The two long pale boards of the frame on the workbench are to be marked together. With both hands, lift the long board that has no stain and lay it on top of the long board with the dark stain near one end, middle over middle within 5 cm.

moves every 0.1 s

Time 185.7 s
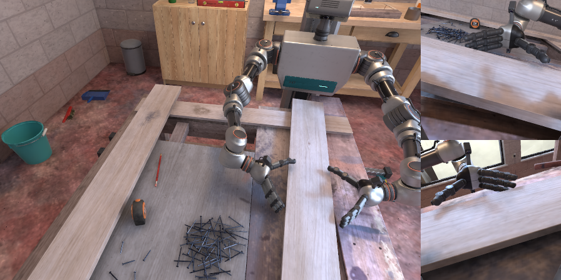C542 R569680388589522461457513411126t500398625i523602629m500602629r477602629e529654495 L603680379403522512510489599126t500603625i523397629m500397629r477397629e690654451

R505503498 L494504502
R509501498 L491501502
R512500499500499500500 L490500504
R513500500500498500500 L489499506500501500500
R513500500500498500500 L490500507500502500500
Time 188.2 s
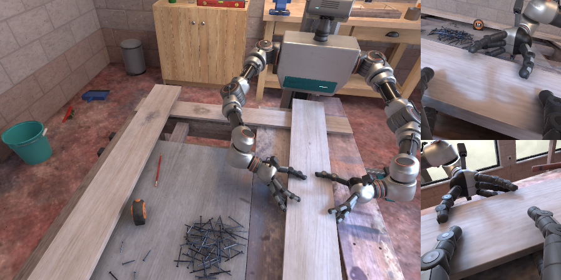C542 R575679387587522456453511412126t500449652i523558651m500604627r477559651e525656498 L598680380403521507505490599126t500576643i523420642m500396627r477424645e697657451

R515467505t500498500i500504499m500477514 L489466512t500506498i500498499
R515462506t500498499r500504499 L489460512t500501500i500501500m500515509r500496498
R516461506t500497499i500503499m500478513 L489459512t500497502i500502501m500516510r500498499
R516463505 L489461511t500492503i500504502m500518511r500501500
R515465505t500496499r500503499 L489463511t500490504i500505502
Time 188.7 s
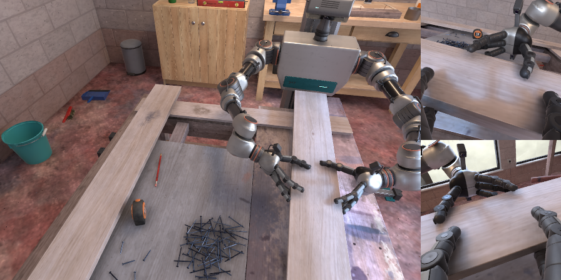C542 R575664387587522456453510412126t500447651i523563650m500603628r477561651e522650499 L598665381402521506505491600126t500580642i523420643m500396627r477423644e700651450

R515471505t500496500i500502500m500479513r500503499 L489469511t500493503i500503501
R516477505t500495500r500503499e518484489 L489476511t500498501i500499500m500517510r500498499
R516484505e518487489 L489484511t500502499i500497499m500515510r500496499
Rt500498500 Lt500504498m500515509r500495498
Rt500505501i500497501m500477514r500499501 Lt500505498i500497499m500514509r500495498
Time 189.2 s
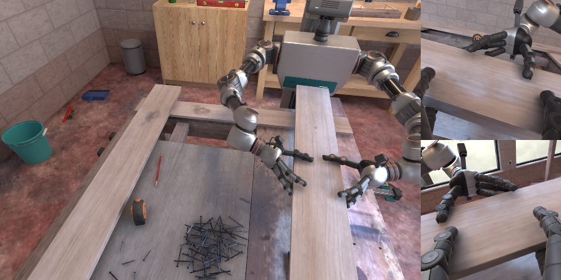C542 R575658387587522456453509412126t500444651i523565650m500603628r477563650e521646498 L598658380402521506505491600126t500577643i523421643m500397628r477423644e700648450

Rt500507501i500496501m500476514r500498501 Lt500505498r500495498
Rt500508501i500495501r500497501 Lt500501500i500499500m500515510r500497499
Rt500508501 Lt500496502i500503501m500517511r500499500 B500497500
B501492501
Rt500505500m500476514 Lt500497501m500517510r500499499 B502485501
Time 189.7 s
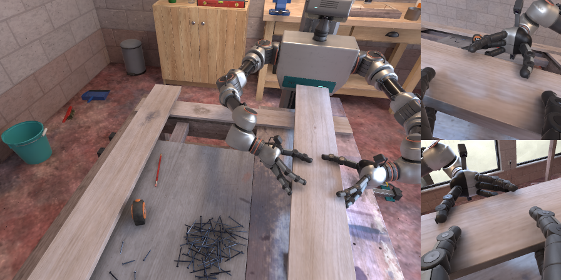C542 R573657387587522456453509412126t500448652i523560651m500603628r477562650e520646498 L596658381402521506505491600126t500579643i523421643m500396627r477422644e699648450

R514492505495491502500t500504500 Lt500498501i500500499m500516510 B501479501
Rt500502500 Li500499500 B502474501
Rt500501500i500501500m500477514r500499500 Lt500497501 B503469502
Rt500499500i500502500 Lt500495502i500501501m500517511r500499500 B503464503
Rt500498500r500501500 Lt500496502 B504459503
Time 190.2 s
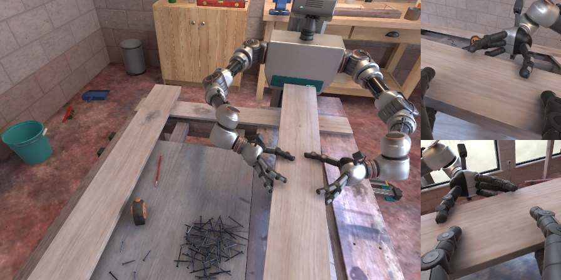C542 R558658389587522457454510412126t500449652i523562651m500603628r477562650e505646501 L581659384402521506504491600126t500578643i523421644m500396627r477423644e684648454

Rt500497500i500502500m500478514 B504454503
Ri500501499m500478513 B504450503
Lt500498500i500500499r500499499 B504446504
R515492505t500503500i500498500m500477514r500498500 Lt500499500i500499499m500516510 B504442504
Rt500504500m500476514 Lt500501500i500498499r500498499 B504439504
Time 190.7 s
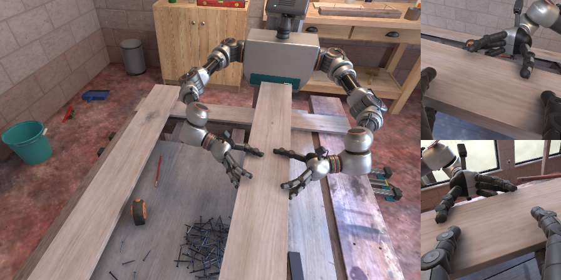C542 R531658394588522458455510411126t500448652i523562650m500603628r477562650e478646504 L554659388402521504503491600126t500578643i523422643m500396627r477423644e657648460

Lt500498501i500499500r500499499 B504436504
Rt500502500m500477514 Lt500493503i500502501m500518511r500501500 B504433505
Rt500501500i500501500 Lt500494502 B504432505
Rt500499500m500478513r500501500 Lt500497501i500501500m500517510r500499499 B504431505
Rt500498500i500502500 Lt500501500i500498499m500516510r500497499 B504429505
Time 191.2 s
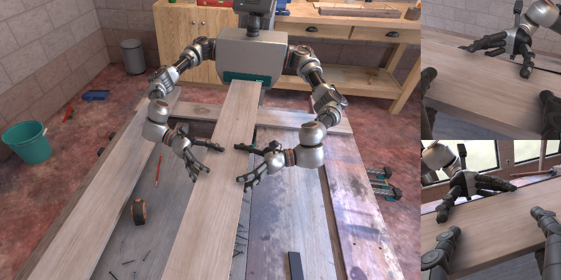C542 R497658400589522459457510410126t500447651i523562650m500603628r477562650e442646509 L520659395402521502501491600126t500576643i523423644m500396627r477424644e623648468

Rt500498500r500502500 Lt500503499i500497499m500515510r500496499 B504428505
Rt500498500 Lt500504498i500496498m500514509 B503429504
Rr500501500 Lt500504498i500497499r500496498 B502430504
Rt500501500i500499500m500477513r500499500 Lt500501500i500499500m500515510r500498499 B503430505
Rt500504500i500498500m500477514r500498500 Lt500497501i500502501m500516510r500499499 B503431505
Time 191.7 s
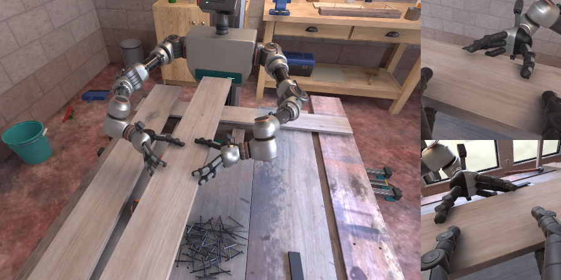C542 R461657406589522461458510410126t500447652i523563651m500602628r477562651e404646514 L484658401402521501499491600126t500579643i523419642m500396627r477422644e586648476

Ri500497500 Lt500495502i500504502m500517511r500500499 B502434505
Lt500496501i500503501 B501437504
Rt500501500i500501500 L489489511r500499500 B501439504
Rt500499500m500478513r500501500 Lt500499500i500499499m500516510r500497499 B502442504
Rt500498500i500503500 Lt500502500i500498499m500515510 B501445504
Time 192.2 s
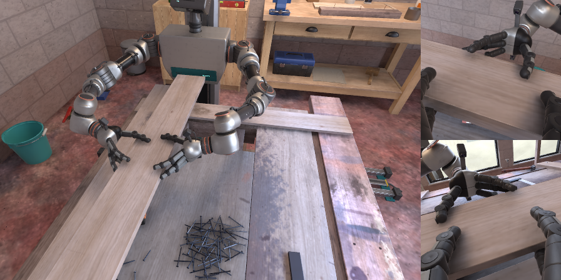C542 R430658411590521462460510409126t500447651i523562651m500603628r477562650e371646519 L453658407402521499497491600126t500578643i523422643m500396627r477423644e553648484

Rt500497500m500479513r500502500 Lt500501500m500516510 B500450503
Lt500495502i500502501m500518511r500501500 B500454503
Rt500498500 Lt500492503i500503502m500519512r500502501 B501459503
Rt500502500i500498500m500477514r500499500 Lt500495502i500502501m500518511r500500501 B501464503
Rt500505500i500497500m500476514r500497500 Lt500499500i500499499m500516510r500498499 B500469502
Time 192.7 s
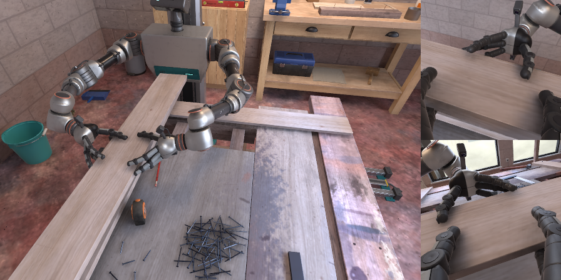C542 R409658415591522463461510409126t500447652i523562651m500603628r477563650e348646522 L432659411402521498496491600126t500576644i523423644m500396627r477423644e530648489

Rt500506500 Lt500503499i500497499m500515510r500497499 B499474502
Rt500504500 Lt500501499i500498499m500516510r500498499 B500480501
Rt500502500i500501500m500477514r500500501 Lt500498501i500501500m500517511r500500499 B501486501
Rt500499500i500502500m500478513r500501500 Li500502501r500501500 B499491501
Rt500497500i500503500r500502500 Lt500497502m500518511
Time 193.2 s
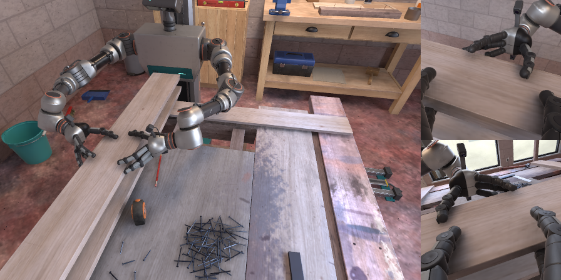C542 R401658417591522464461510408126t500448651i523562651m500602628r477562651e338646523 L425659413402521497496491600126t500576644i523422644m500396627r477423644e521648491

Rt500496500m500479513 Lt500498501m500517511r500499500
Lt500501499i500499499m500516510r500498499
Lt500503499i500498499m500515510r500497499
Rt500501500i500499500m500478513r500499500 Lt500504498i500497498m500515509r500496498
Rt500505500i500497500m500476514r500498500 Lt500505498i500497499m500514509
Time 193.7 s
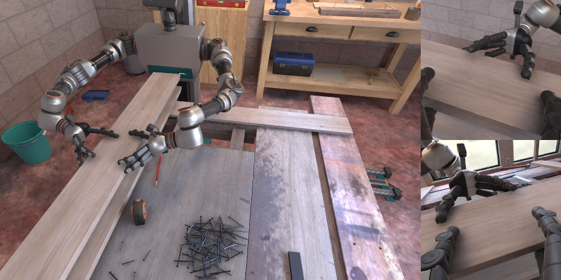C542 R402658417591522464461510408126t500446651i523563651m500602628r477563651e338646523 L425658413402521497495491600126t500578643i523420643m500396627r477422644e521648491

Rt500506500r500497500 Lt500503498m500515509
Ri500498500 Lt500499501i500501501m500516511r500499500
Rt500503501m500477514r500499500 Lt500494503i500504502m500518511r500501501
Rt500500501i500501500r500501500 Lt500492503i500505502r500502501
R515492507t500498500i500503500m500478513r500502500 L488490512t500494502r500501500
R516494509t500497500m500479513r500502500 L488493513493509500500t500497501i500501500m500517511
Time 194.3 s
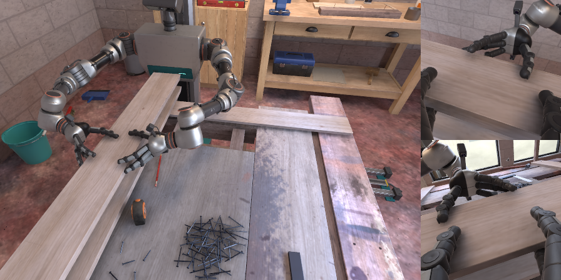C542 R402658417591522464461510408126t500447652i523563651m500602628r477562650e338646523 L425659413402521497495491600126t500575644i523423644m500396627r477423644e521648491

R517498510t500499500i500501500m500478513r500501500 L489497515i500499500r500499500
R517502511495490502500t500502500i500498500m500477514r500499500 L490501517t500501500i500498499
R517506512495489502500t500504500i500497500r500498500 L490505517493509500500t500503499i500497499m500516510r500497499
R517509512t500505500m500476514 L490508516t500501500i500499500r500499500
R517510511t500503500i500500499m500477514r500499500 L489509515494509500500r500499499
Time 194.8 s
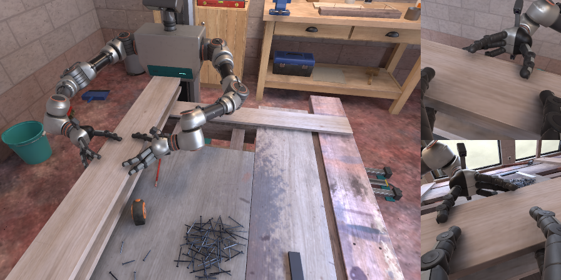C542 R403665420591522465462510408126t500448652i523560651m500603628r477561650e335651525 L426666416402521496494492599126t500577644i523421643m500396627r477422644e527653493

R516508509t500487496i500513496m500483511r500512496 L488507513t500501499r500498499
R515505507t500468488i500529488m500494505r500529487 L488504511t500502499i500499500m500515510
R515502506t500457480i500536482m500499501r500536482 L488501510493509500500t500503498i500498498m500515509r500497498
R515498505t500462479m500499501r500529483 L489498510t500504498m500514509r500497498
R513495504t500472480i500518487m500495504r500523483 L489495509t500510494i500493495m500511507r500491495
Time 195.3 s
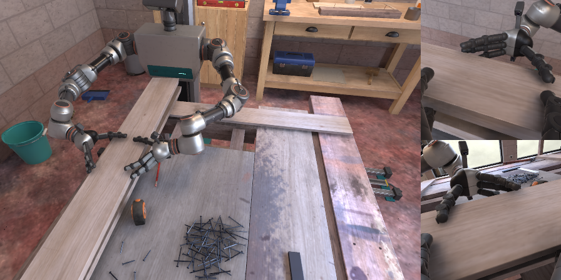C542 R404671421592522466464509407126t500410635i523596634m500610622r477592637e335655526 L426671417402521496494491599126t500578643i523420642m500396627r477422643e527657494

Rt500484487m500491508r500520483 L490494509t500519487i500484490m500505504r500483490
R510492504495492501500m500489510r500517484 L491493509t500522484i500480487m500502501r500480488
R509493504m500488510r500513486 L492493508t500521484i500484490m500502502r500481488
R508494503m500486511 L494493506t500517485i500491494m500504504r500483488
R507494503m500485512r500510489 L494494505t500512488m500506505r500485488
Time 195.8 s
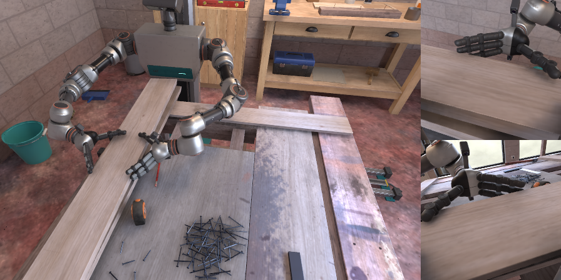C542 R404671421592521468465508406126t500398625i523602629m500607624r477605627e337655525 L426672418402521498497493600126t500603625i523398629m500391623r477400630e526657494

R507494504m500486510 L495494504t500503496r500489489
R506494504m500485510r500510487 L495494505t500500499m500511509r500492493
R505496504498495501500m500485510r500509488 L496497505497505500500t500501500
R502502501500497501500m500499500r500501497 L497500503499504500500m500501500r500498498
R500503500502498500500m500507496r500499499 L498502500501503499500t500501499m500497498
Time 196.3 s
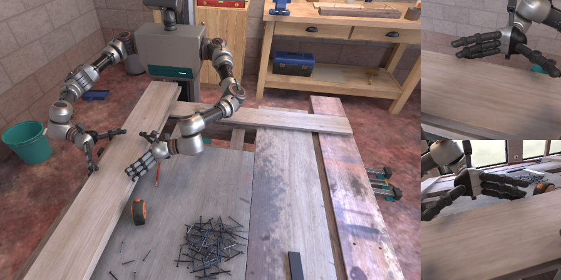C542 R405671422593522470468507406126t500398625i523602629m500594633r477613618e339655524 L425671419402522500499495600126t500603625i523398629m500401631r477391622e525657493

R499503500503498500500m500509495r500497501 L500502500503503499500r500502502
R497502499504499499500r500496502 L502502499504502500500r500504503
R497501499504499499500r500496501 L503502498504501500500r500505504
R498500500m500501499r500498499 Lr500504503
Rr500499497 Lr500503501
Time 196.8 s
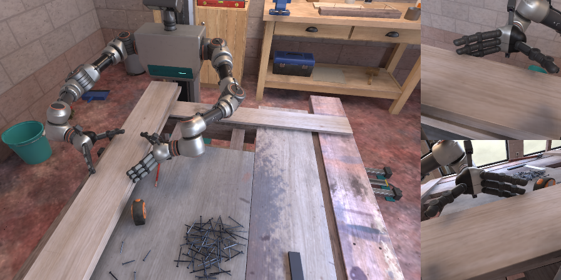C542 R404671422593523472469512406126t500398625i523602629m500601630r477610622e341654523 L427672418403522502499490599126t500602625i523398629m500398629r477396627e523656493

Rr500500496
Rr500501495 L498500501m500499499
R499500500r500501495 L499500501r500500499
R494500499501501500500m500502498r500502494 L503500499501501500500
R488500499r500502493 L508500497501500500500m500499499e503495500
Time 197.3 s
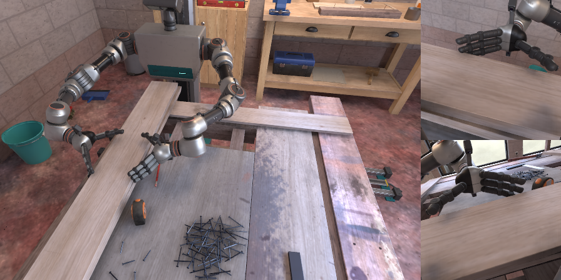C542 R402672421593523471468512406126t500398625i523602629m500602629r477610622e340654523 L428672417403523501499490599126t500602625i523398629m500398628r477402631e523656493

R484500502r500499499e493496503 L513499498r500497497
R483497504m500501499r500497503 L518496499
R482491507r500496504 L521492501r500495497
R481486509m500501500 L520486503
R482478511m500501500 L520478505r500497498
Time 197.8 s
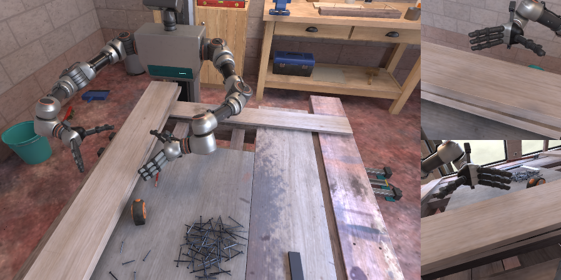C542 R392667425593523471468513406126t500398625i523602629m500604628r477602629e333652526 L438667418403523501499489599126t500602625i523398629m500397628r477397628e531654494

R485471514500500500500m500499501 L519471508
R488466516e476486515 L517466511
R491464516m500499500e479484514 L514464513
R494467516e482486513 L511467513
R496473514e485488512 L509472512
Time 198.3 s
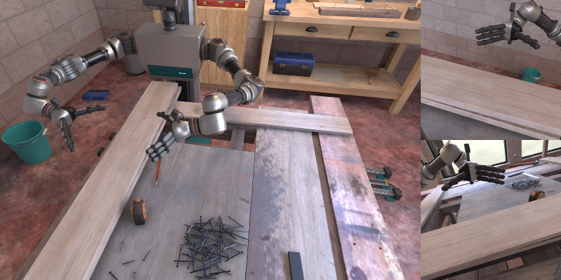C542 R387649433593523471467513406126t500398625i523602629m500602629r477602630e321645534 L446649424403523501498489599126t500602625i523398629m500397628r477398629e543647497

R497480510e490490508 L506481509
R498487507 L504488506
L501495503
R500499501
L500500500
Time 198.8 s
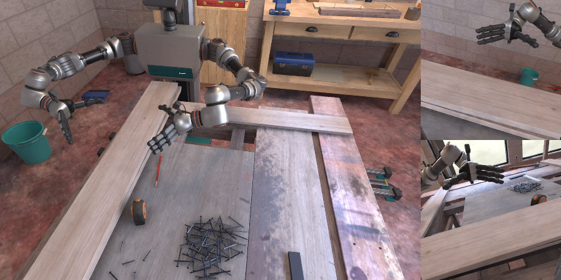C542 R386644436593523471467513406126t500398625i523602629m500602629r477602630e318642537 L448645426403523501499489599126t500602625i523398629m500397628r477398629e547645499

hold
hold
hold
hold
hold
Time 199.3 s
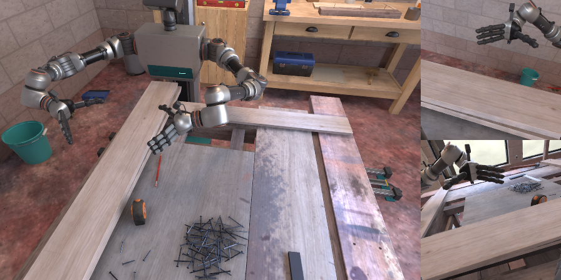C542 R386644436593523471468513406126t500398625i523602629m500602629r477602630e318642537 L448645426403523501499489599126t500602625i523398629m500397628r477398629e547645499

done
